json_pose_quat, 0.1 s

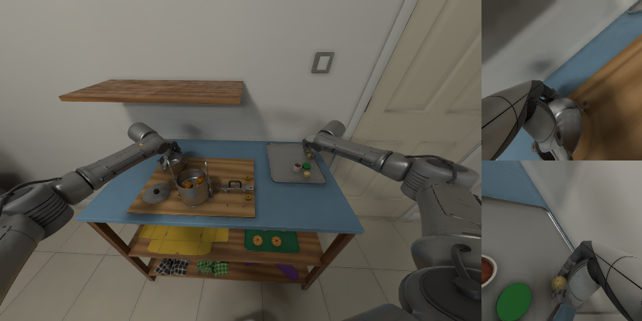R 748 -558 27, 2 -20 -98, 100 8 0, 15, tips 15 26 134, 17 68 136, 7 47 74, -10 45 66. L 841 152 51, 1 1 -100, -93 38 0, 104, tips 7 24 127, 25 -106 136, 6 -107 135, -11 -106 131. Base. Head -14 38. Camera 140 -22 552, 76 -19 -62, -24 -97 0
{"right": {"position": [0.748, -0.558, 0.027], "rotation": [0.078, 0.674, 0.732, -0.068], "gripper": 0.015, "thumb": [0.015, 0.026, 0.134], "index": [0.017, 0.068, 0.136], "middle": [0.007, 0.047, 0.074], "ring": [-0.010, 0.045, 0.066]}, "left": {"position": [0.841, 0.152, 0.051], "rotation": [0.004, -0.558, 0.830, 0.001], "gripper": 0.104, "thumb": [0.007, 0.024, 0.127], "index": [0.025, -0.106, 0.136], "middle": [0.006, -0.107, 0.135], "ring": [-0.011, -0.106, 0.131]}, "base": [0.000, 0.000, 0.000], "head": [-0.241, 0.662]}

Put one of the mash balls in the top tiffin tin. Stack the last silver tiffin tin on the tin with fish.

{"right": {"position": [0.748, -0.558, 0.026], "gripper": 0.001, "thumb": [0.014, 0.031, 0.133], "index": [0.017, 0.062, 0.135], "middle": [0.007, 0.047, 0.075]}, "left": {"position": [0.842, 0.152, 0.055], "rotation": [0.004, -0.558, 0.830, 0.000], "gripper": 0.097, "thumb": [0.005, 0.000, 0.134], "index": [0.024, -0.094, 0.139], "middle": [0.006, -0.092, 0.135], "ring": [-0.011, -0.104, 0.131]}}
